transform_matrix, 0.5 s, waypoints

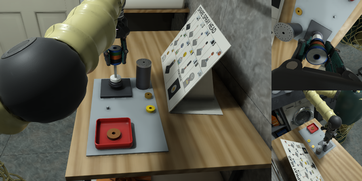R 643 243 147, 0 1 -100, -98 -19 0, 44. Camera 644 -502 540, 8 80 -59, 100 -9 2
matrix: 0.192 -0.981 -0.005 0.643 -0.981 -0.192 0.012 0.243 -0.012 0.002 -1.000 0.147; gripper: 0.044

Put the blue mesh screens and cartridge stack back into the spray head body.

matrix: 0.191 -0.982 -0.002 0.644 -0.982 -0.191 0.009 0.243 -0.009 0.000 -1.000 0.112; gripper: 0.035
